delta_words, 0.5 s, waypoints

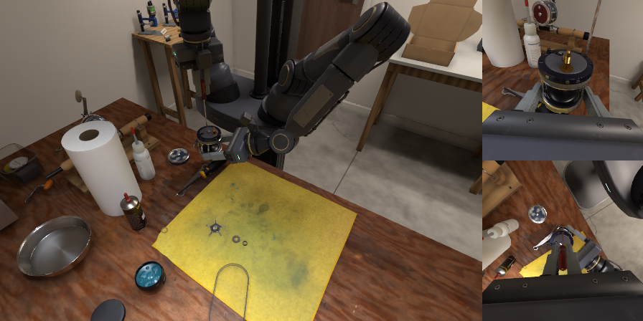R -102 350 639, 0 100 0, 90 0 45, 11. L -89 523 606, -91 34 25, 27 1 96, 69. Base. Camera 594, 0 69 73, 100 0 0

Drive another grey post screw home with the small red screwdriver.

R right 5 down 2 cw 69 close 11 L up 2 tipaway 0 close 10 B500500500
